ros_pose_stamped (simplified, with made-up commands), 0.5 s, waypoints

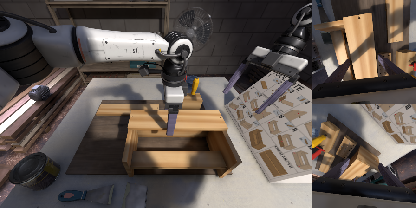R 480 -313 247, -21 37 -91, -87 -49 0, 115. L 449 -49 177, -1 0 -100, 100 -1 -1, 112. Base. Head 0 43. Camera 153 0 529, 73 0 -68, 0 -100 0
right_pose: {position: {x: 0.4798, y: -0.3126, z: 0.2473}, orientation: {x: -0.844, y: 0.491, z: 0.187, w: 0.110}}
right_gripper: {position: 0.1151}
left_pose: {position: {x: 0.4489, y: -0.0492, z: 0.1765}, orientation: {x: -0.709, y: -0.705, z: 0.002, w: 0.002}}
left_gripper: {position: 0.1115}
base: {forward: 0.0000, left: 0.0000, turn_left: 0.000}
head: {pan: -0.001, tilt: 0.749}

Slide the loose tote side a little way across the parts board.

right_pose: {position: {x: 0.5114, y: -0.2774, z: 0.2318}, orientation: {x: -0.907, y: 0.408, z: 0.045, w: 0.091}}
right_gripper: {position: 0.0751}
left_pose: {position: {x: 0.4636, y: -0.0332, z: 0.2162}, orientation: {x: -0.676, y: -0.736, z: 0.008, w: -0.003}}
base: {forward: 0.0001, left: 0.0000, turn_left: 0.000}
head: {pan: 0.002, tilt: 0.749}
